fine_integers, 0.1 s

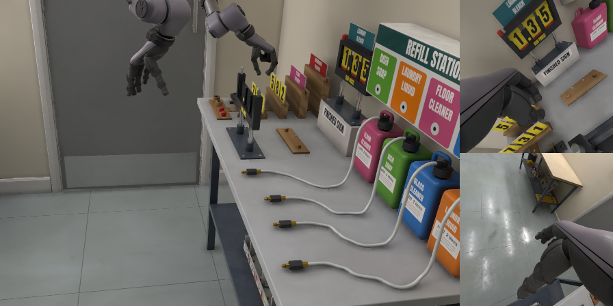R 522 17 1024, 22 9 -97, -74 -63 -23, 96, tips 15 -12 123, 26 105 124, 5 106 125, -16 106 122, -40 102 103. L 234 485 973, 2 8 -100, -24 -97 -8, 17, tips 15 -31 124, 22 -63 125, 5 -63 125, -11 -40 66, -27 -38 59. Base. Camera 1720 -200 1453, -83 32 -45, 33 94 6
52209,1667,102441,-26764,12528,-2430,9600,1501,-1206,12306,2592,10544,12443,500,10634,12532,-1610,10619,12174,-3972,10203,10318,23435,48543,97308,-30371,3717,-136,1730,1500,-3053,12404,2188,-6298,12501,500,-6268,12510,-1129,-3987,6598,-2704,-3760,5932,0,0,0

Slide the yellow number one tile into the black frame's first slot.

52234,1647,102447,-26767,12529,-2445,9600,1499,-1201,12307,2592,10539,12445,500,10631,12533,-1610,10615,12175,-3972,10200,10320,19601,50915,93760,-30300,3581,-149,1739,1508,-2996,12397,2222,-6301,12501,500,-6277,12454,-1133,-3987,6608,-2711,-3774,5892,-8,-2,1
